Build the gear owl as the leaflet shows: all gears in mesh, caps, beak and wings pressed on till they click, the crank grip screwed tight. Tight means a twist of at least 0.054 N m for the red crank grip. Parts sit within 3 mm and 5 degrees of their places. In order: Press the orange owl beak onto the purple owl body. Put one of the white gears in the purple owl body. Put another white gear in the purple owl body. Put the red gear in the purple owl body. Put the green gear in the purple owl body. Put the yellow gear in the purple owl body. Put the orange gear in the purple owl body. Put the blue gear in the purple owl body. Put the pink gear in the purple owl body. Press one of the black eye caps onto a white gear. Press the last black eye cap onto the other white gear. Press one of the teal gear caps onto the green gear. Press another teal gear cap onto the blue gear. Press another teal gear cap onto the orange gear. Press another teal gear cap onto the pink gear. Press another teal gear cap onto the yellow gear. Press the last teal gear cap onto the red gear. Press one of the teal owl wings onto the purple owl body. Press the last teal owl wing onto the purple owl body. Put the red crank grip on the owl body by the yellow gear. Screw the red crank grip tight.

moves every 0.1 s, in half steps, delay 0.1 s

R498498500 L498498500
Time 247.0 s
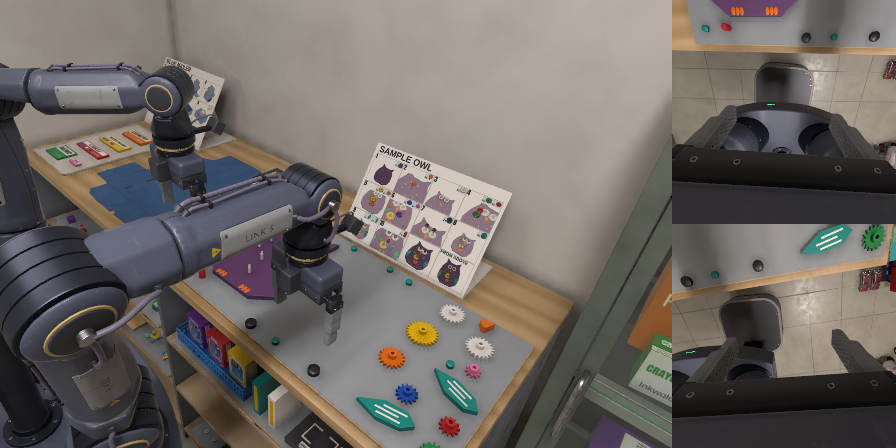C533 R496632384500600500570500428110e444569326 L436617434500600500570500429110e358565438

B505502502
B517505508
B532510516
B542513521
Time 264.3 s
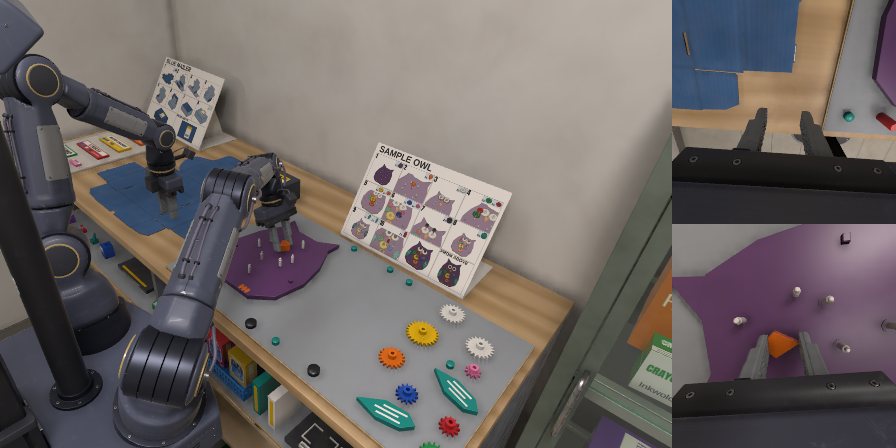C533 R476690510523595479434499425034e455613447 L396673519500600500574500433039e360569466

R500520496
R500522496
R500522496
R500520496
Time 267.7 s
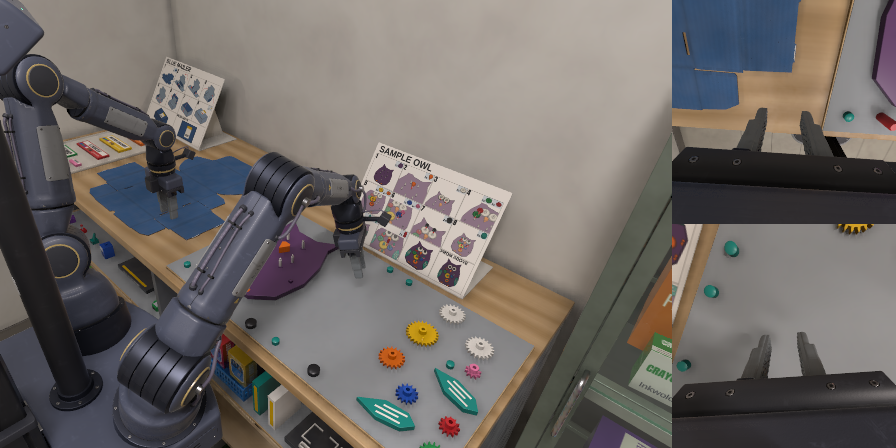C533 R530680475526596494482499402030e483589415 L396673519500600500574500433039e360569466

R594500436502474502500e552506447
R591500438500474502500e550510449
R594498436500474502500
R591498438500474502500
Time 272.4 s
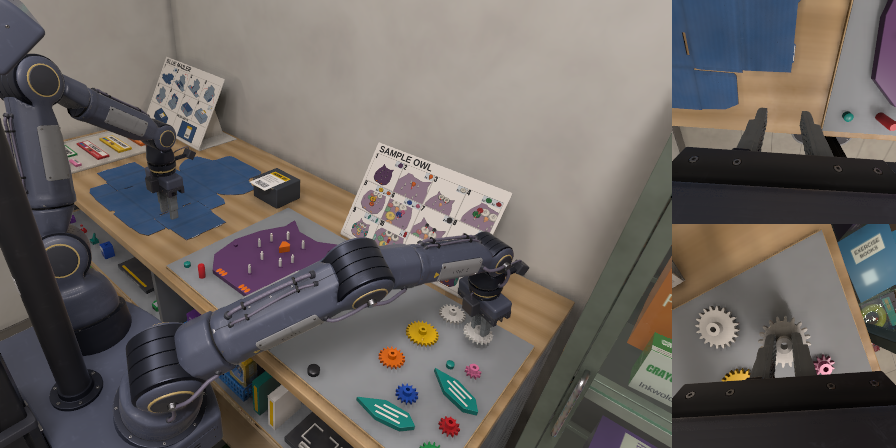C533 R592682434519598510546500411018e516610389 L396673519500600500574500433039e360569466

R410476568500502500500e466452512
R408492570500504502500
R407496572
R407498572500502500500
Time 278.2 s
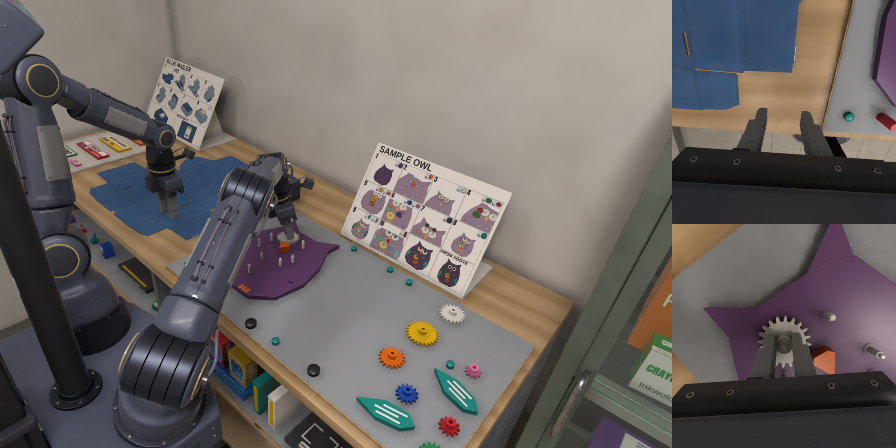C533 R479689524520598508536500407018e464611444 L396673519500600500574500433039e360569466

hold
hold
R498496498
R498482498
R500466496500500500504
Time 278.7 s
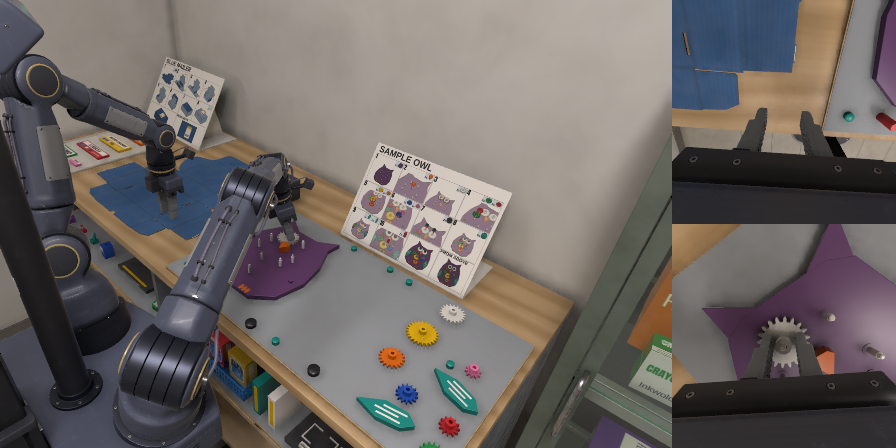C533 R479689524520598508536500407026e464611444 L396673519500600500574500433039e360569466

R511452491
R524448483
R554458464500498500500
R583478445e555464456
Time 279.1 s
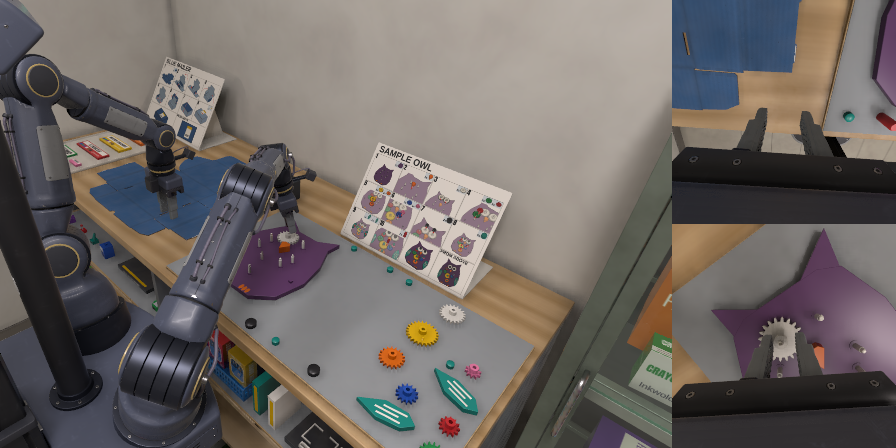C533 R481681523520598508536500407026e464607442 L396673519500600500574500433039e360569466

R600492435500496500500
R602498433
R598498436500498500500
R598498436500498500500
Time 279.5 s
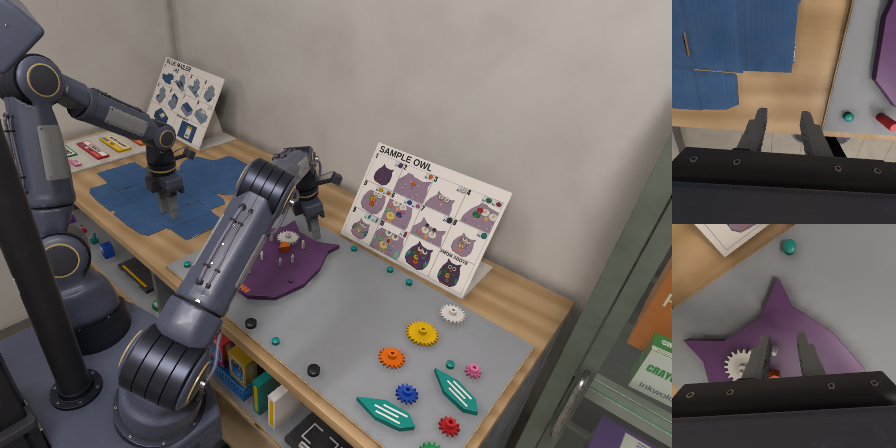C533 R500678511519598508538500408030e476600432 L396673519500600500574500433039e360569466

R600498435500496500500
R598500434500496500500
R602498433
R602498435500498500500
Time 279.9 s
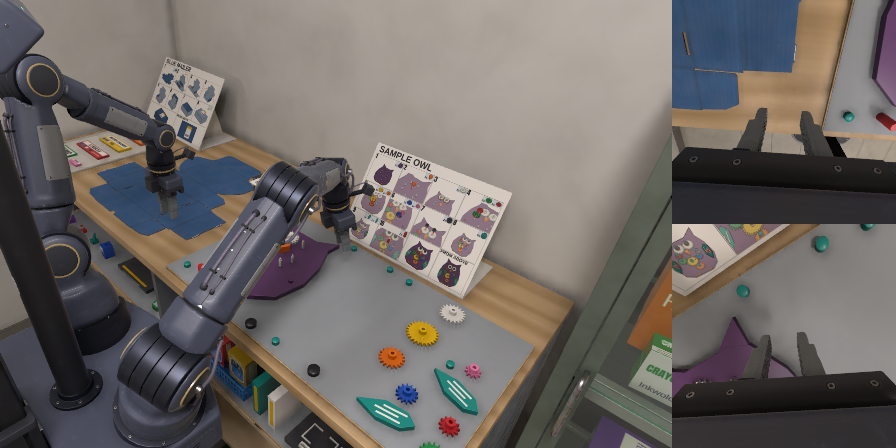C533 R520678499519598509540500409030e486597422 L396673519500600500574500433039e360569466

R600498437500496500500
R600498435500496500500
R598500434e547518461
R600498435500498500500
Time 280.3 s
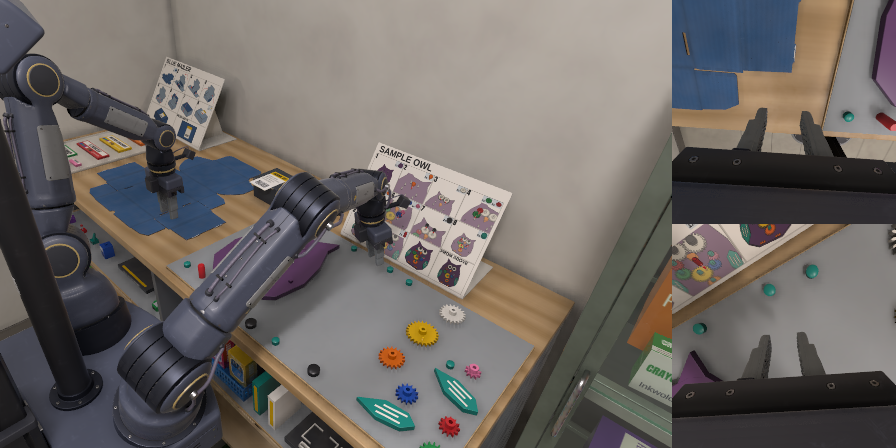C533 R541678486519598509543500410030e495598414 L396673519500600500574500433039e360569466

R595498438500496500500
R595498438500496500500
R598500436
R600502437500498500500
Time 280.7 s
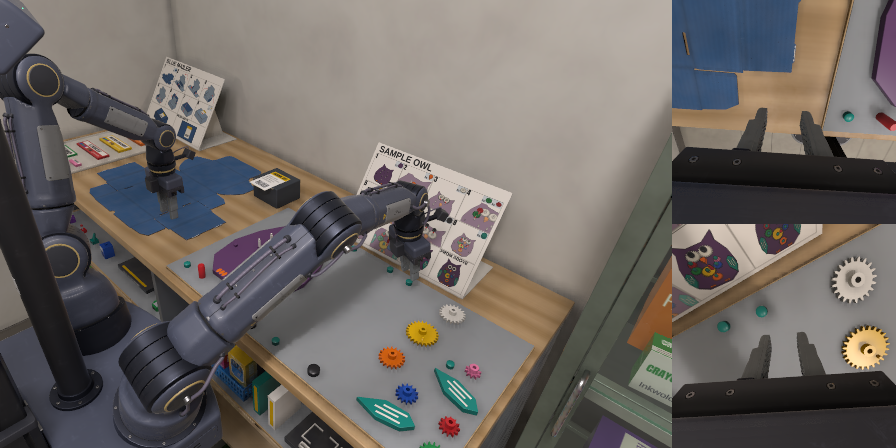C533 R561678473518598510545500410030e504602407 L396673519500600500574500433039e360569466

R600508435500496498500
R591516440
R565532457500498500500
R537544476
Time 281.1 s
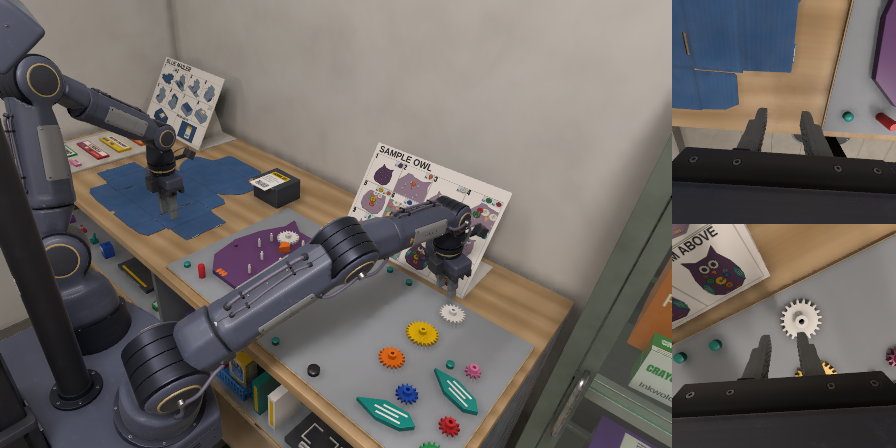C533 R581680460518598510547500412030e511612403 L396673519500600500574500433039e360569466

R511536491
R500514496500500498500
hold
R498498500
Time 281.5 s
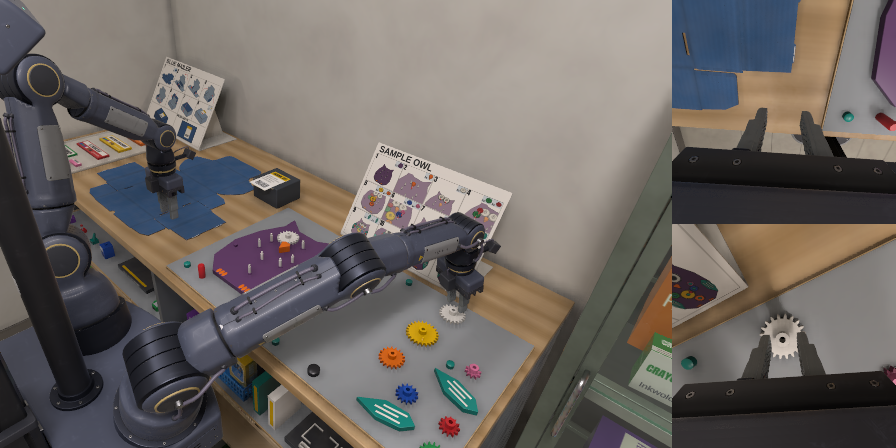C533 R586687457518598510547501412030e514618403 L396673519500600500574500433039e360569466

hold
hold
R498498498
hold
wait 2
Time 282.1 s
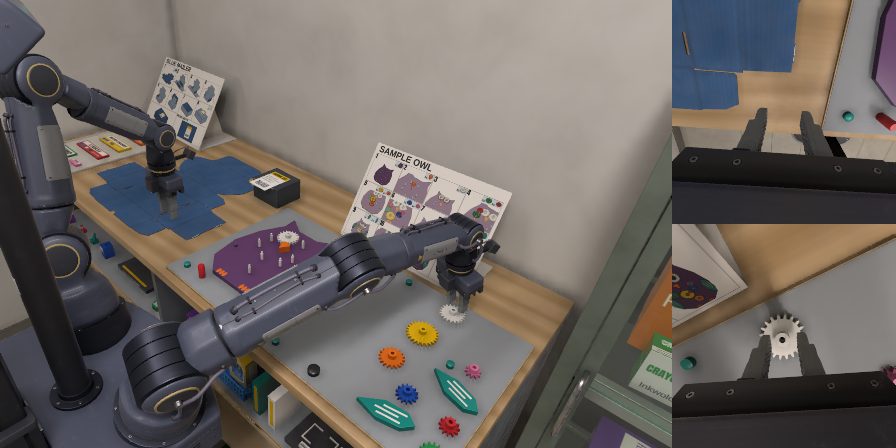C533 R586687457518598510547500412030e514618403 L396673519500600500574500433039e360569466

hold
R496498500
hold
R496498500
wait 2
R498516500
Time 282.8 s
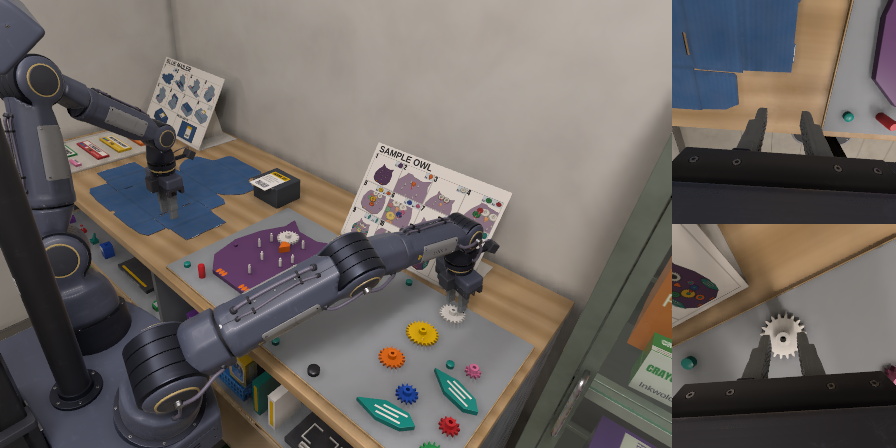C533 R586687457518598510547500412030e514618403 L396673519500600500574500433039e360569466

R500530502
R500532502
R500518500
R498508498
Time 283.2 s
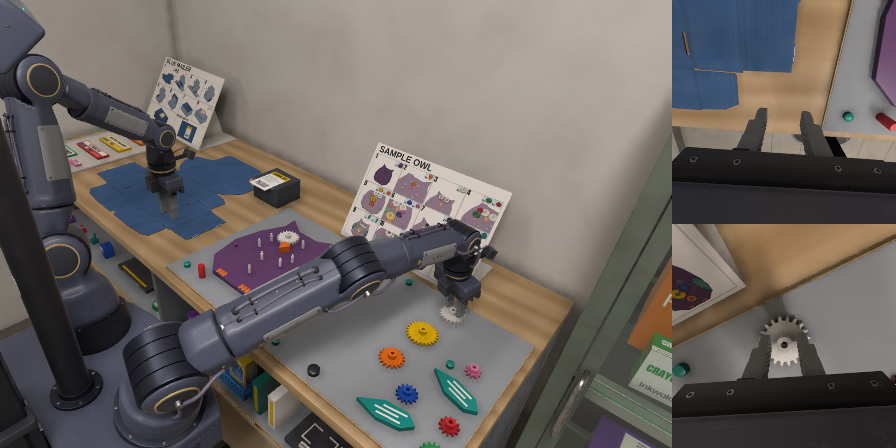C533 R586692458518598510547500412030e515620404 L396673519500600500574500433039e360569466

hold
hold
R498498500500500500470
hold
hold
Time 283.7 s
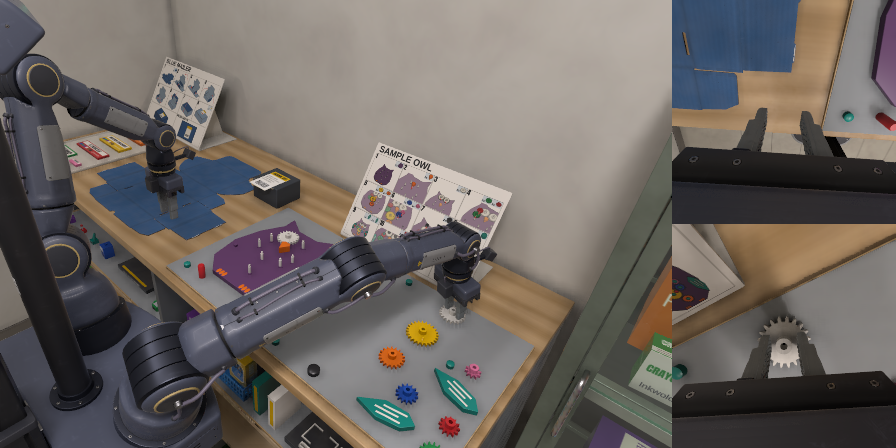C533 R586693458518598510547500412029e515621404 L396673519500600500574500433039e360569466

hold
R498498498
hold
R498492498
R498480498
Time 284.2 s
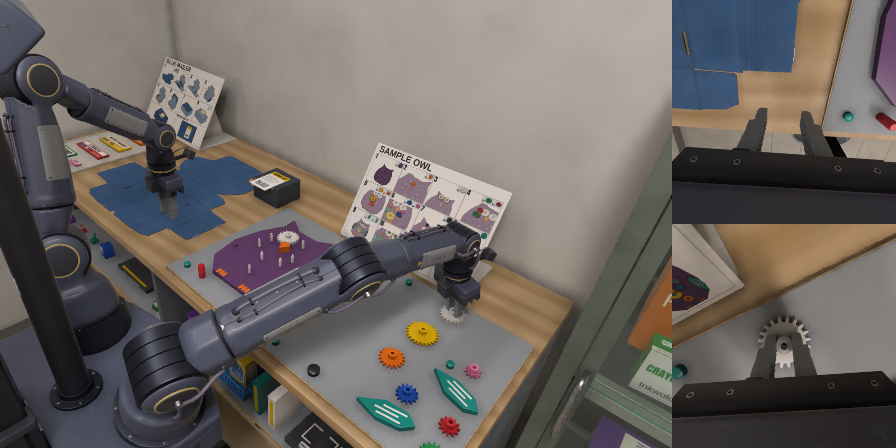C533 R586693458518598510547500412018e515621404 L396673519500600500574500433039e360569466

R494462501
R485444504
R466436518500498498500
R438440535
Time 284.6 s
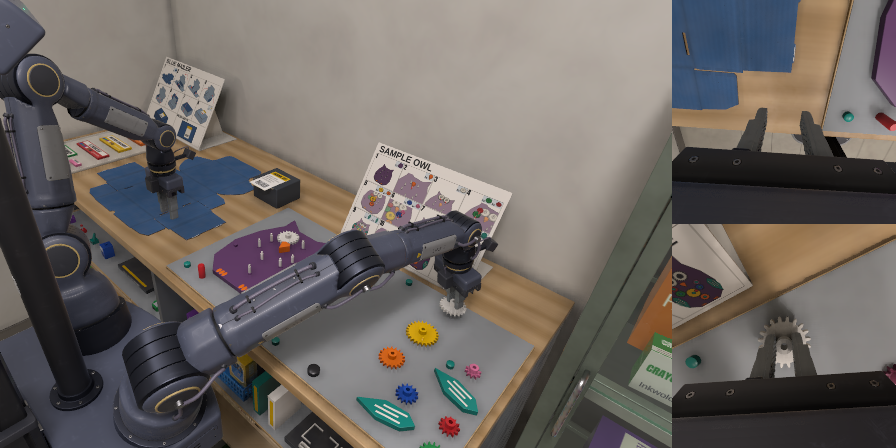C533 R585685459518598510547500412018e514617404 L396673519500600500574500433039e360569466

R416458547500496500500
R405476554
R401490555e468462513
R399496557500498500500
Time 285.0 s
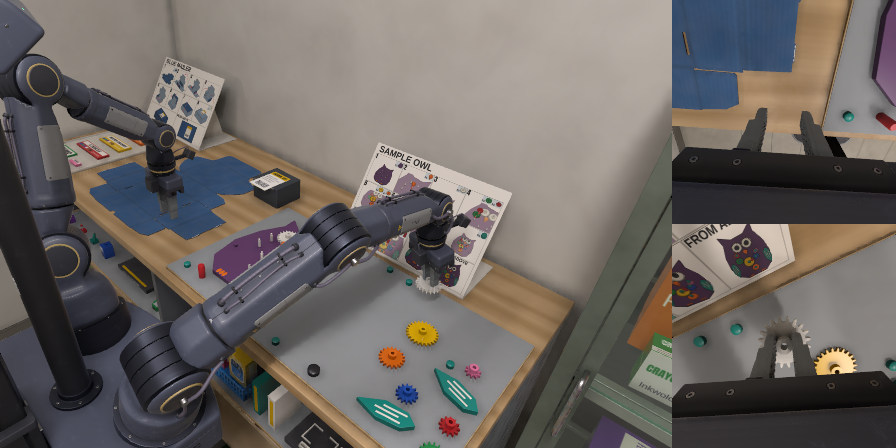C533 R568677469518598511549500413018e507605405 L396673519500600500574500433039e360569466

R399498557500496500500
R403498556
R401500557500498502500
R403498558500498502500
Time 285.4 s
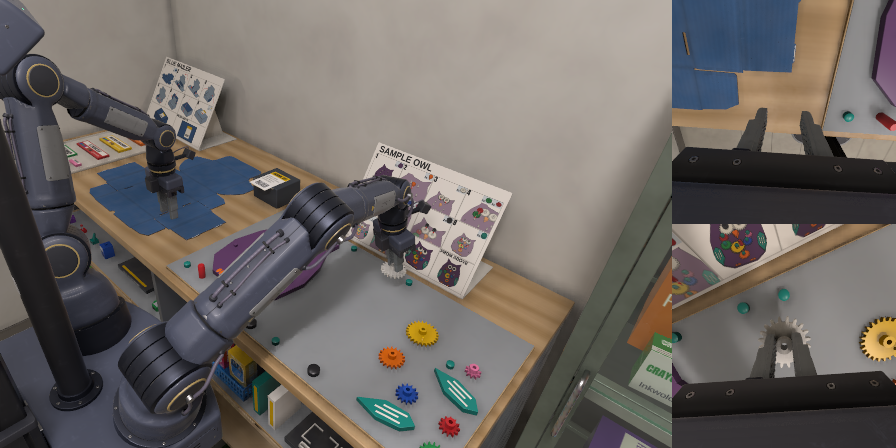C533 R547677481518598511550500414018e499599409 L396673519500600500574500433039e360569466

R401498557500496500500
R399498557
R399500557502496500500
R401498557
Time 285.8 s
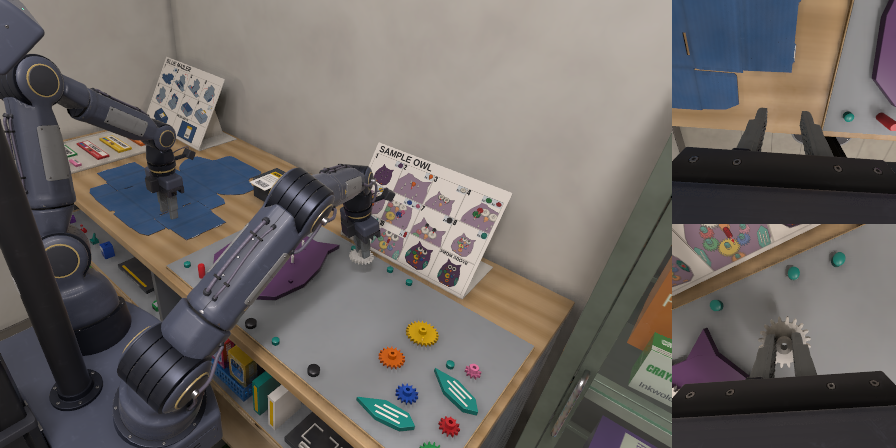C533 R527677493518598511552500415018e491596415 L396673519500600500574500433039e360569466

R401498555
R401498555500498500500
R403498556500496500500e461514544
R405500556e461520544
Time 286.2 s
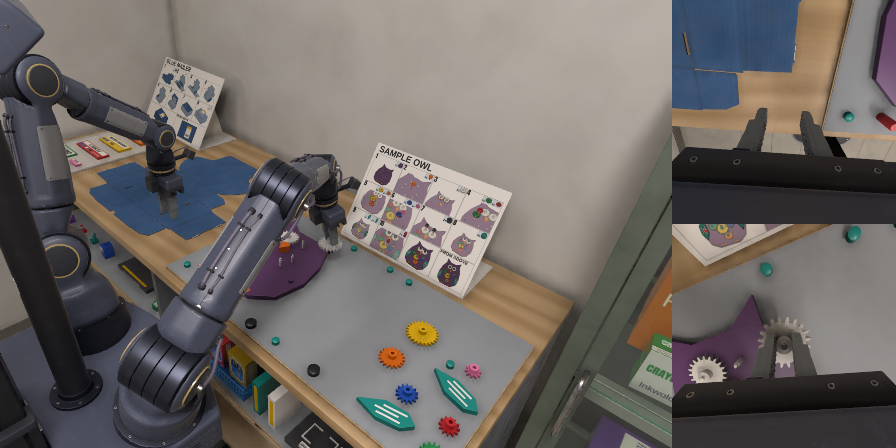C533 R507677505518598511554500416018e482596424 L396673519500600500574500433039e360569466

R414506549500498500500e463522542 Le508498499
R438518535502498500500
R464524520
R485518506
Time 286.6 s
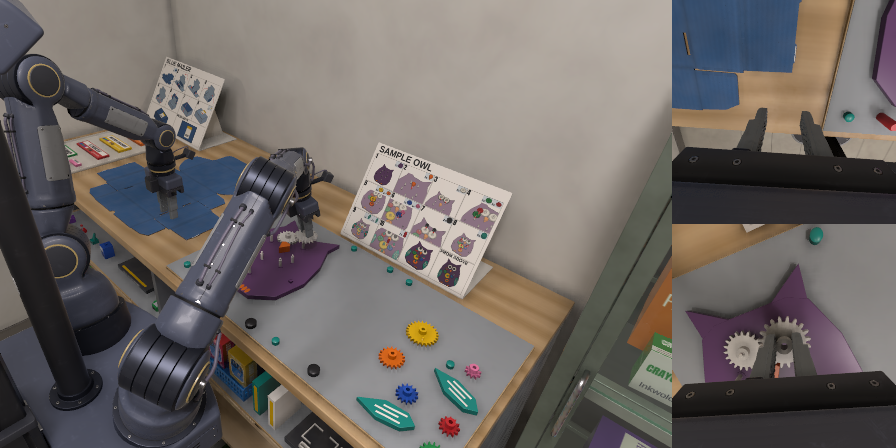C533 R491680514518598512555500417018e475599432 L396673519500600500574500433039e360569466

R496506500
hold
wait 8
R502498496
hold
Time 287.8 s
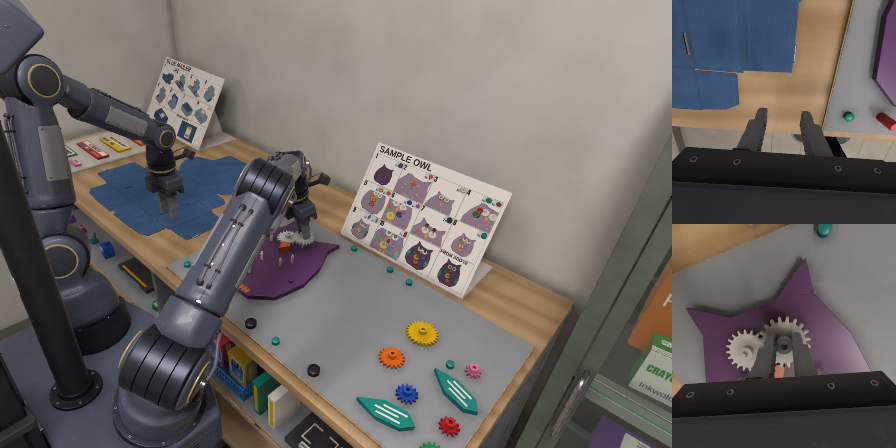C533 R490682515517598512555501417018e474600433 L396673519500600500574500433039e360569466

hold
hold
R500508496498500500500
R498516496
R498520496
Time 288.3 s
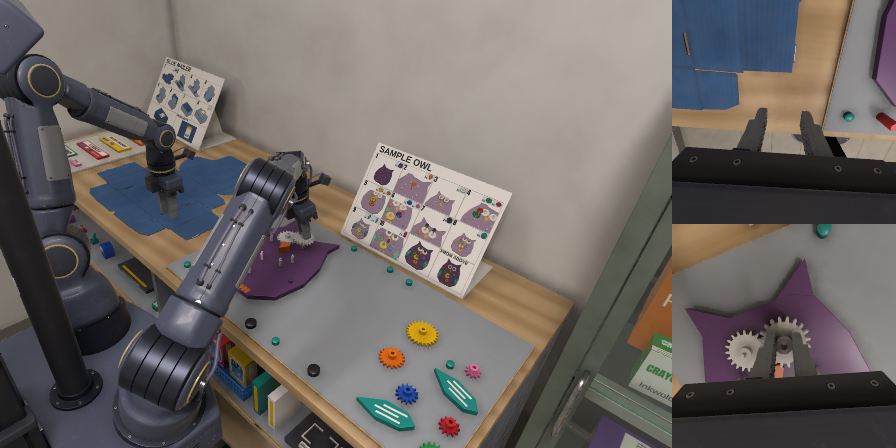C533 R490682515517598512555500417018e474601433 L396673519500600500574500433039e360569466

R500514498
R500508498
R500502498500500502500
hold
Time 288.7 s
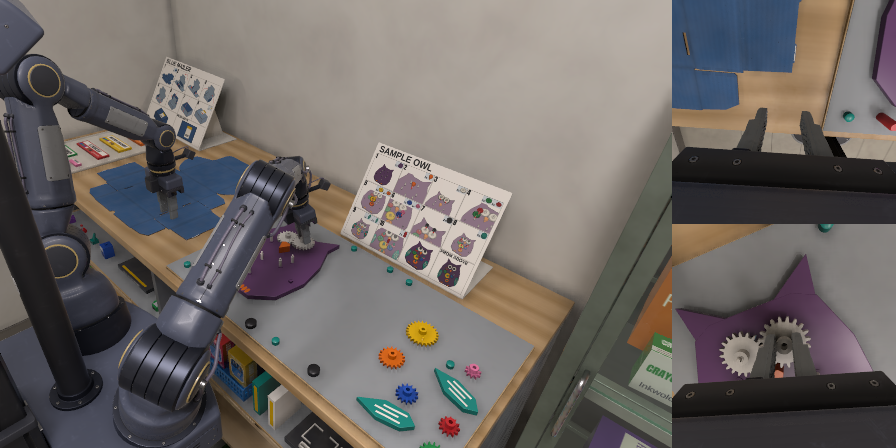C533 R490686515517598511555500417018e474602434 L396673519500600500574500433039e360569466

hold
hold
R500508496
R500516496
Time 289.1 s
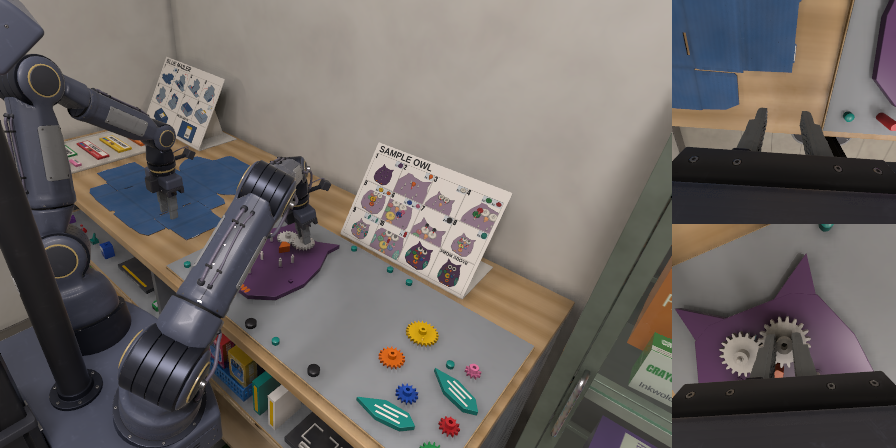C533 R490686515517598511555500417018e475602434 L396673519500600500574500433039e360569466

R500518498502500498500
R500512498502500498510
R500504498500500500508
R500500498
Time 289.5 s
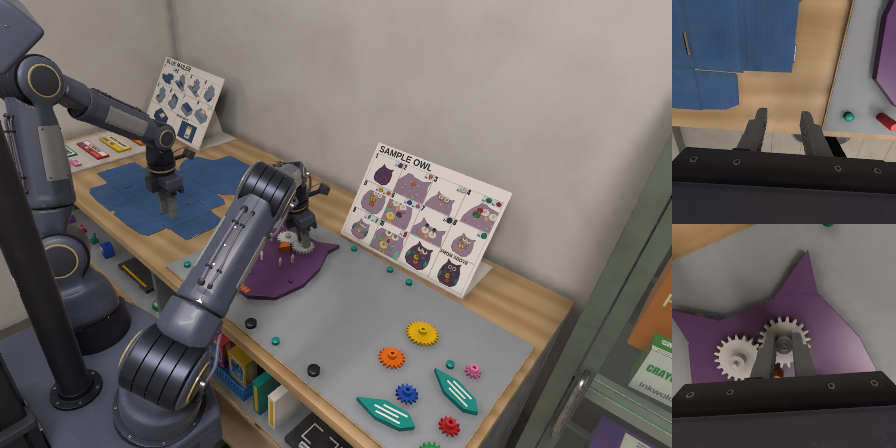C533 R490689515517598512555500417018e475603435 L396673519500600500574500433039e360569466

R500500498500500500500
R498496496
R498482496
R500466496500500500504
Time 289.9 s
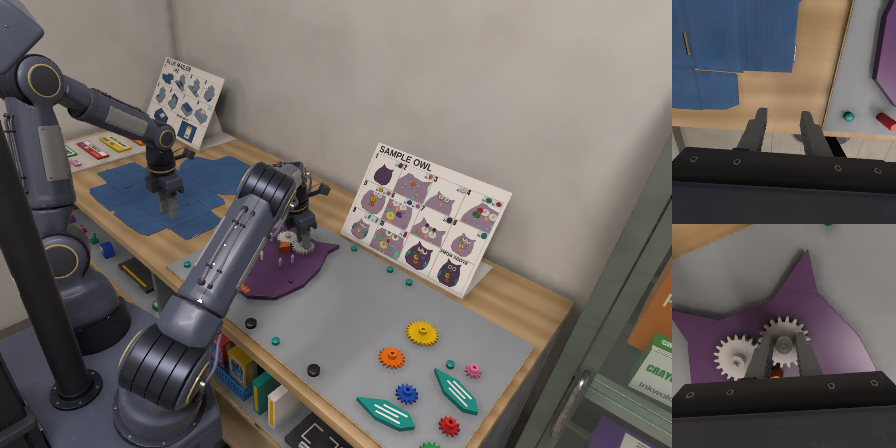C533 R490689515517598511555500417026e475603435 L396673519500600500574500433039e360569466

R505452491
R513448477
R530460447500500502500
R545478417498502504500
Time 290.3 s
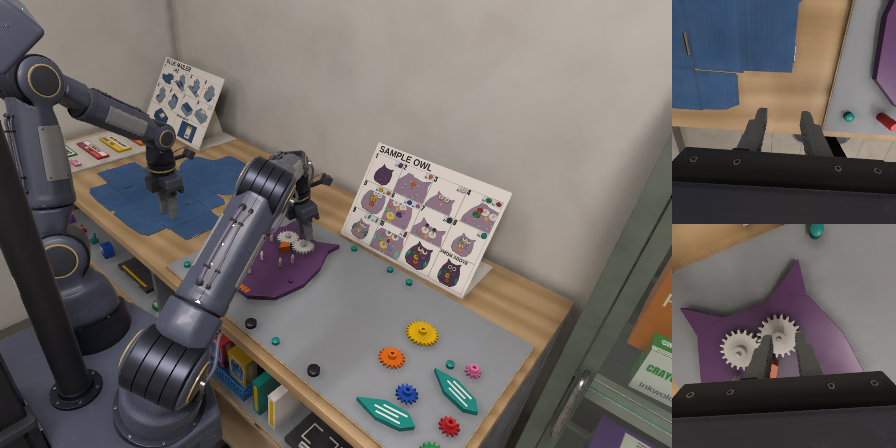C533 R492680512517598511555500417030e475599432 L396673519500600500574500433039e360569466

R555490400498502504500
R555496400498502504500
R555500401498502504500
R555500400498502504500
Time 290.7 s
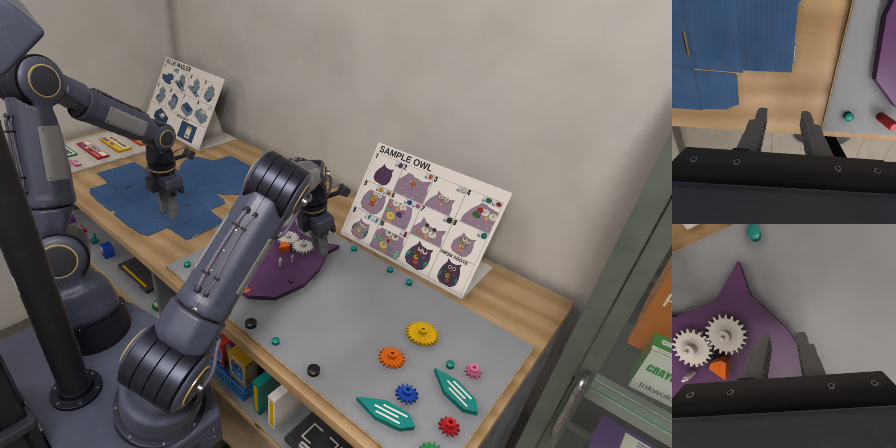C533 R503678493515598510554500416030e481590418 L396673519500600500574500433039e360569466

R556500398498502504500
R555498400498502504500
R555498400496504504500
R553500401496502504500e523488434
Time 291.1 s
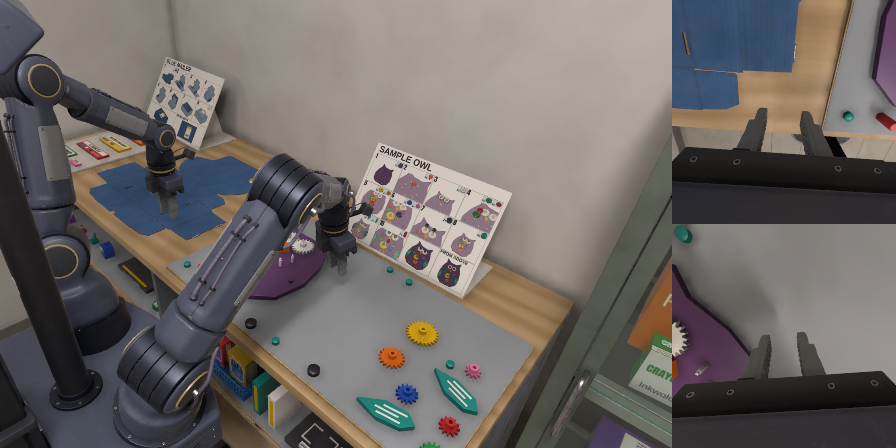C533 R515678472512599508553501415030e487584403 L396673519500600500574500433039e360569466

R553500401498502504500
R555498401498502504500
R555498401498502504500
R553500403498502504500
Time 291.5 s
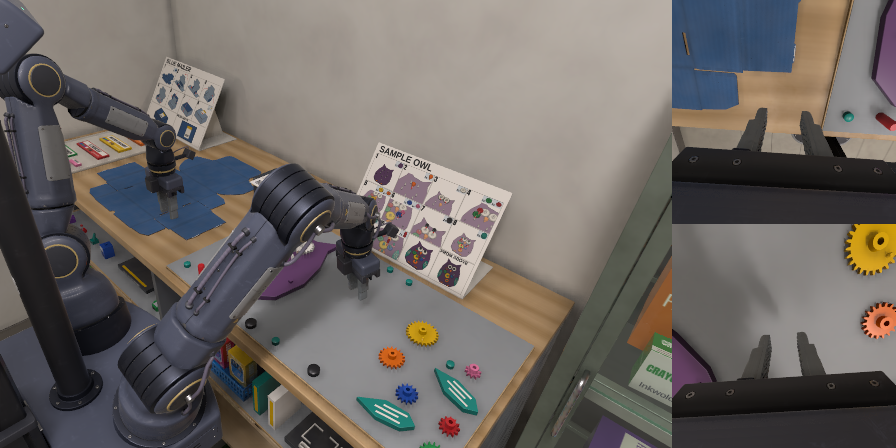C533 R526678452510599506552500414030e490581389 L396673519500600500574500433039e361569466

R555500401498502504500
R555498401498502504500
R555498400498502504500
R553498401498502504500
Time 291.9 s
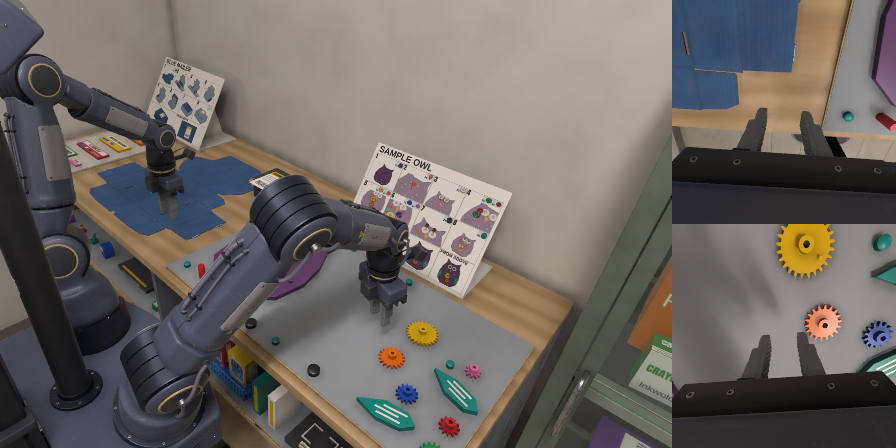C533 R538678432507600505551501414030e491580378 L396673519500600500574500433039e361569466

R553500403498502504500
R555500400498502504500
R553500403498502504500
R555498401496502504500
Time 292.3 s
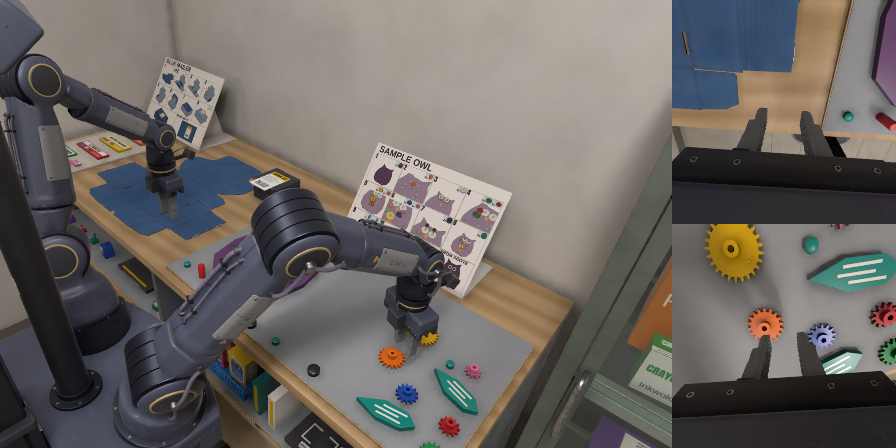C533 R549679412504600503549501413030e492580370 L396673519500600500574500433039e361569466

R553498401
R553502401498502502500
R553510403498504504500
R550520409
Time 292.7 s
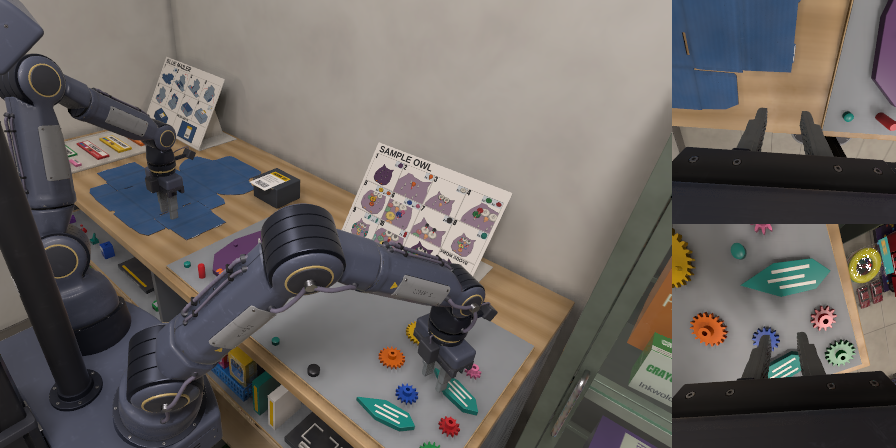C533 R561679392502600501548500412030e495583365 L396673519500600500574500433039e361569466

R533534439498502502500
R516542468
R503532490
R498516496500500500500
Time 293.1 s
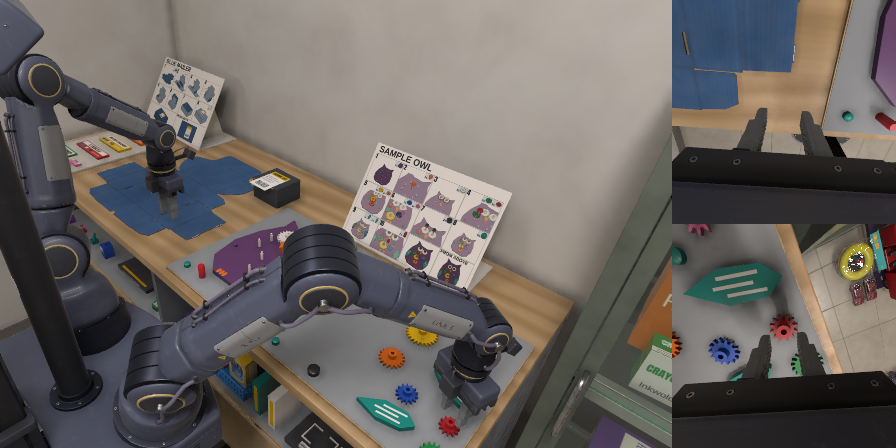C533 R567686380500600500547500412030e501588363 L396673519500600500574500433039e361569466

R498504500
hold
hold
hold
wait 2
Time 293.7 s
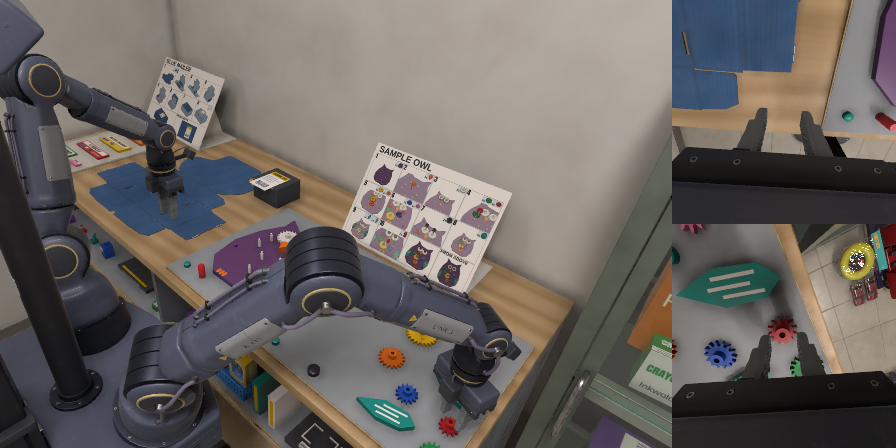C533 R567688380500600500547500412030e502589363 L396673519500600500574500433039e361569466

hold
R496498502
hold
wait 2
R500514500
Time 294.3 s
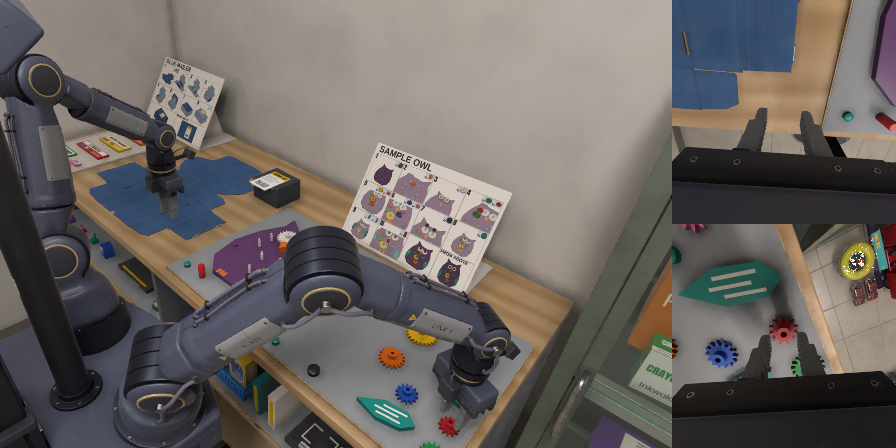C533 R567688381500600500547500412030e502589363 L396673519500600500574500433039e361569466

R500528502
R500530500
R500520500
R498508498
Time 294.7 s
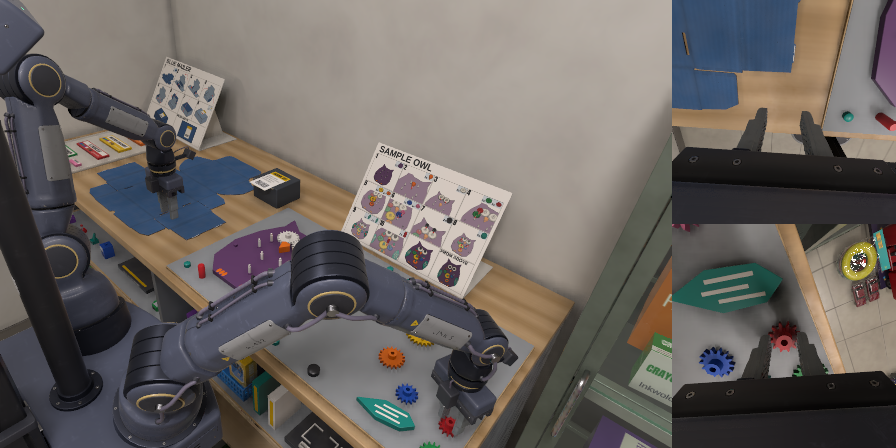C533 R568693381500600500547500412030e504591363 L396673519500600500574500433039e361569466

hold
hold
R498498500500500500470
hold
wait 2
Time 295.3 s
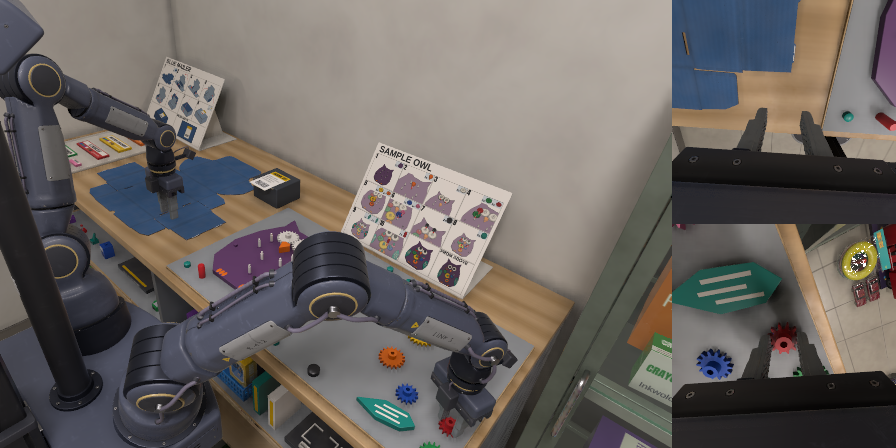C533 R567693381500600500547500412030e504591364 L396673519500600500574500433039e361569466

hold
hold
R498496500
R498482500
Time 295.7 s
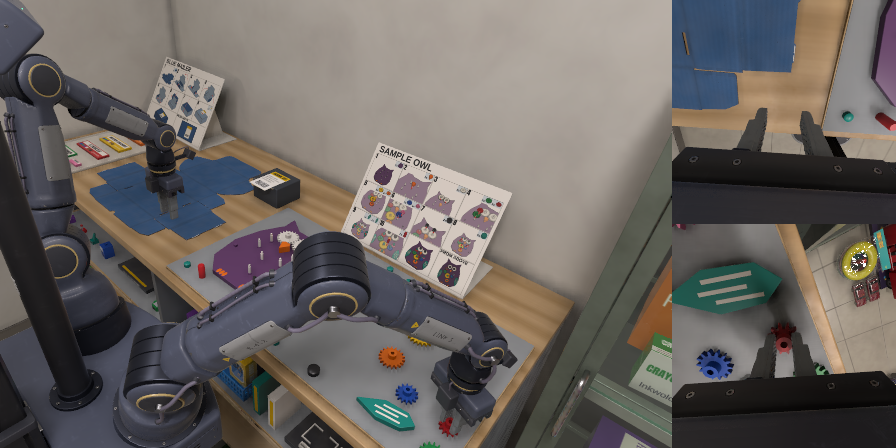C533 R567693381500600500547500412018e504591364 L396673519500600500574500433039e361569466

R498464502
R491444509500502500500
R479432524
R460438550500502500500
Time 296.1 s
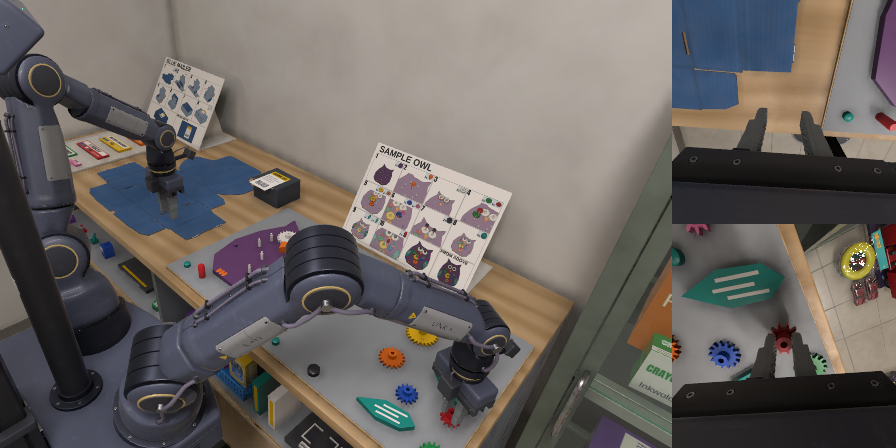C533 R567685382500600500546500411018e502589363 L396673519500600500574500433039e361569466

R443458574500502500500e467470508
R436480587500504500500
R431492593
R434496591500504500500
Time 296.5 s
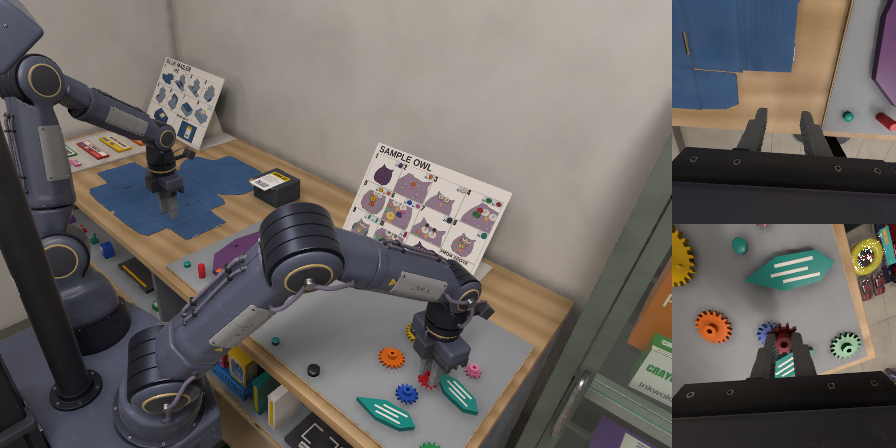C533 R556678397501600500544500410018e494582365 L396673519500600500574500433039e361569466

R429498593
R431498593
R431498593502502500500
R431498593502504500500
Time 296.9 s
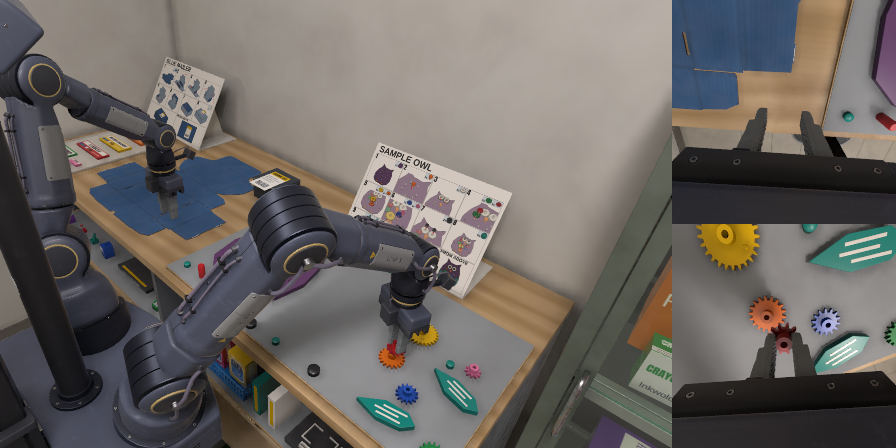C533 R542678417501600500543500410018e491580371 L396673519500600500574500433039e361569466

R431498593500504502500
R431498593500504502500
R431498593
R434500589500502500500
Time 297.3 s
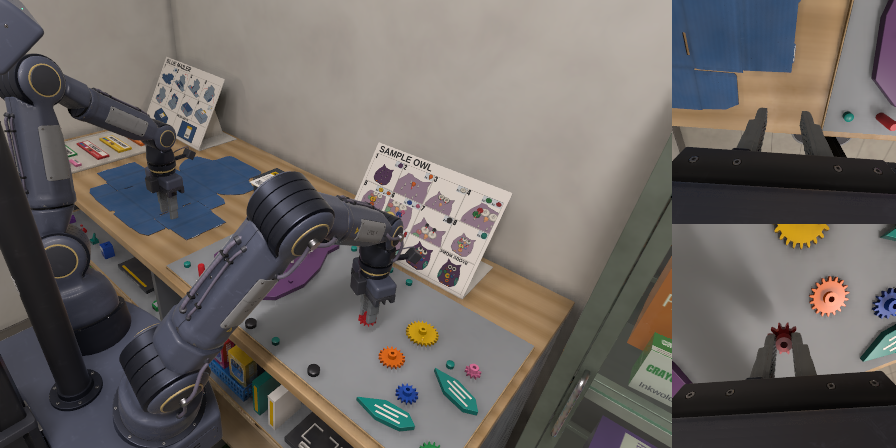C533 R528678436500600500540500408018e490579379 L396673519500600500574500433039e361569466

R432498591502502500500
R434498591502504500500
R431498593
R434500591500502500500e493518564
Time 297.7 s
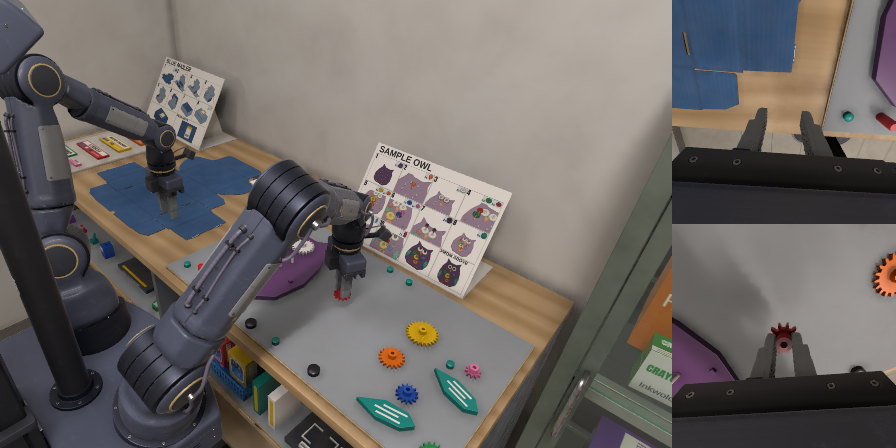C533 R514678455500600500538500408018e489580390 L396673519500600500574500433039e361569466

R434498591500504500500e491520563
R434498591
R432498591502502500500
R434498589502502500500
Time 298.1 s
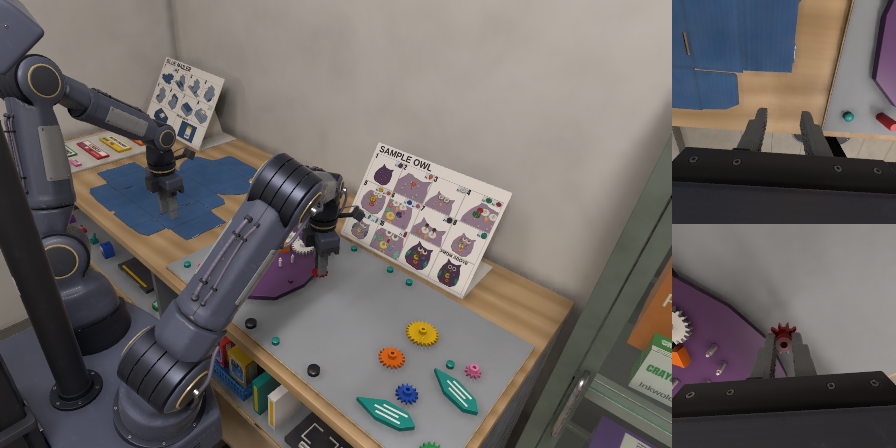C533 R500678475500600500536500407018e486584404 L396673519500600500574500433039e360569466

R434498589500504500500
R433498593
R434500591502502498500
R434500591502502498500
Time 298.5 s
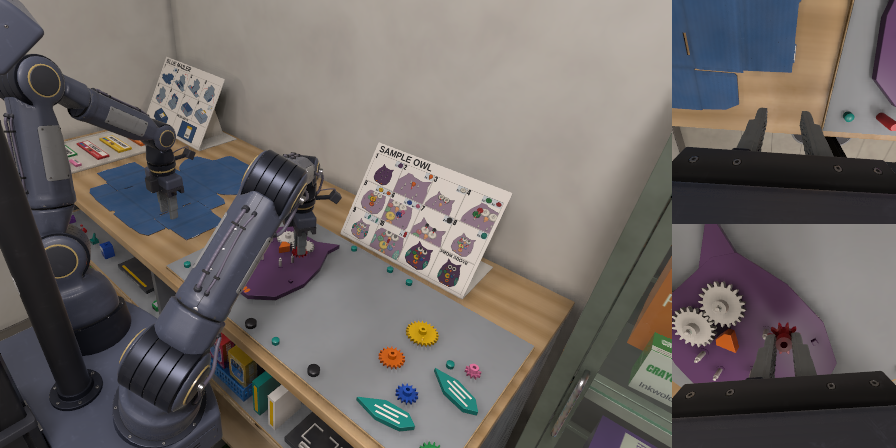C533 R486678494500600499534499406018e480590419 L396673519500600500574500433039e360569466

R434498589502504500500
R434498591
R436502587502504500500
R450514567
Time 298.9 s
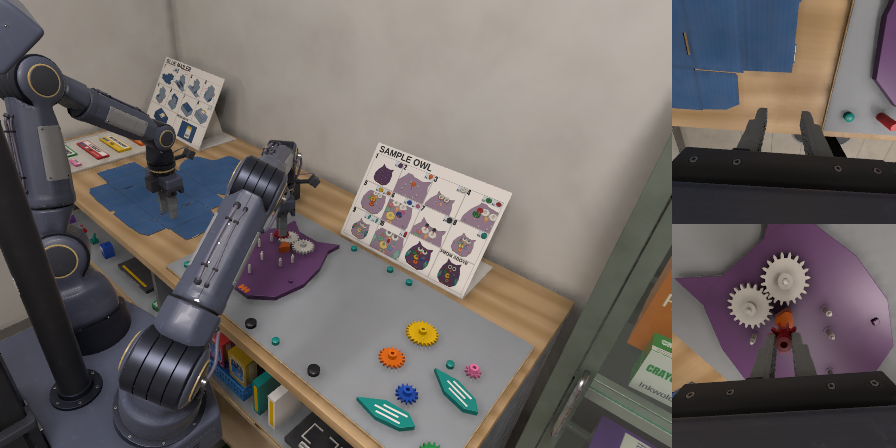C533 R472678513500600500532500405018e471600435 L396673519500600500574500433039e360569466

R467524543
R484520520
R495510506
hold
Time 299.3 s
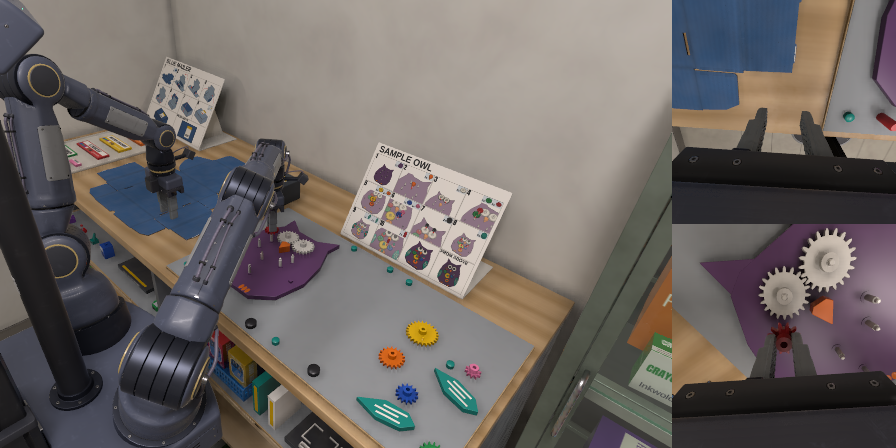C533 R466682522500600500531500405018e464610444 L396673519500600500574500433039e360569466

R500502496
hold
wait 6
R502498496
R503498494
